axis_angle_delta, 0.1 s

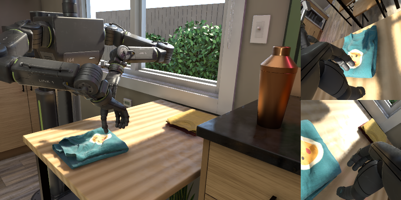R 516 -177 109, 2 -1 -100, -7 100 -1, 42, tips 12 12 105, 18 66 105, 3 67 105, -11 67 102, -24 68 92. L 346 -42 140, 1 -1 -100, -40 92 -1, 42, tips 13 -12 104, 18 -67 105, 3 -67 105, -11 -67 102, -23 -69 92. Base. Camera 1067 -666 421, -60 75 -28, 78 63 2

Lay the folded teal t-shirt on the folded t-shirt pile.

right position: -0.5 1.5 -0.6; rotation: -0.05 -0.27 -0.96 4.4; gripper: 4.2; thumb: 0.0 0.0 0.0; index: 0.0 0.0 0.0; middle: 0.0 0.0 0.0; ring: 0.0 0.0 0.0; little: 0.0 0.0 0.0
left position: 1.0 -1.7 -1.4; rotation: -0.16 -0.26 -0.95 5.0; gripper: 4.2; thumb: 0.0 0.0 0.0; index: 0.0 0.0 0.0; middle: 0.0 0.0 0.0; ring: 0.0 0.0 0.0; little: 0.0 0.0 0.0
base: 0.0 0.0 0.0
